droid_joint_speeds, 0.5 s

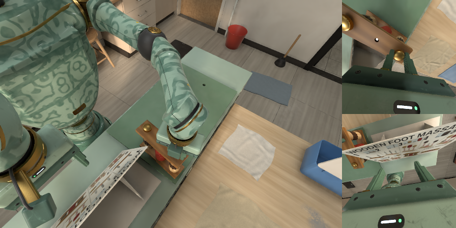R joints 134 35 -109 93 -97 113 -163, 476 -182 1191, 0 0 -100, 0 -100 0, 80. L joints 95 1 -76 46 122 -123 10, 600 40 1051, 0 -1 -100, 97 23 0, 27. Torso joints 339. Base. Camera 678 -137 1552, -29 47 -84, 82 58 4

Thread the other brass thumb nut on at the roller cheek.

[0.00, 0.00, 0.00, 0.00, 0.00, 0.00, 0.00, 0.27, -0.13, -0.04, 0.33, 0.01, -0.20, -0.22, -1.94, 1.00, 0.000, 0.000, 0.000, 0.000]
